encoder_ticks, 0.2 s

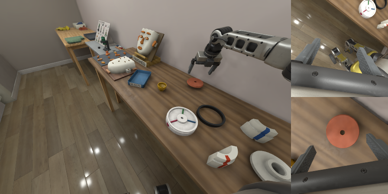R joints 96 49 -99 58 -91 75 25, 597 -431 117, 25 -7 -97, -28 -96 0, 110. L joints 128 74 -62 122 -44 101 29, 255 222 400, 30 -44 -85, -66 -74 14, 80. Torso joints 411. Base. Head -10 44. Camera 121 -14 428, 71 -13 -69, -17 -98 0
3140,2611,924,2705,1014,2899,2335,110,3502,2893,1338,3435,1542,3195,2378,80,411,0,0,2048,1934,2549

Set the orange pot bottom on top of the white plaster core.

3080,2572,929,2616,1024,2846,2288,110,3502,2893,1338,3435,1541,3195,2378,80,411,0,0,2048,1934,2548
